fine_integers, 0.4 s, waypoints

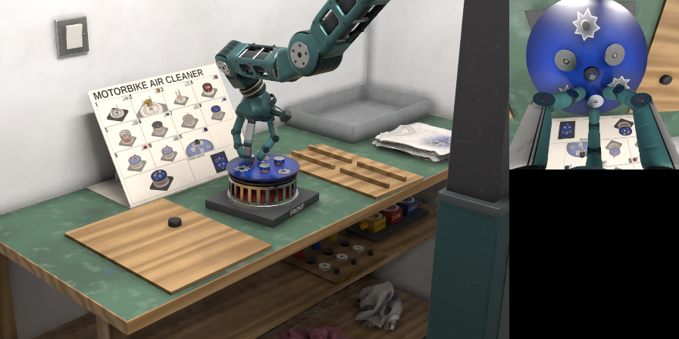R 538 -92 922, 6 11 -99, 50 86 13, 32, tips 0 -24 152, 21 12 152, -21 12 152. Base. Camera -611 1197 1541, 62 -70 -36, -75 -66 0
53760,-9178,92159,8142,29984,1960,3238,0,-2443,15197,2100,1213,15247,-2147,1240,15239,0,0,0

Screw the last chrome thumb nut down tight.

53864,-9136,92070,-6164,31027,1986,3247,0,-2412,15211,2136,1218,15259,-2146,1266,15163,-6,0,0
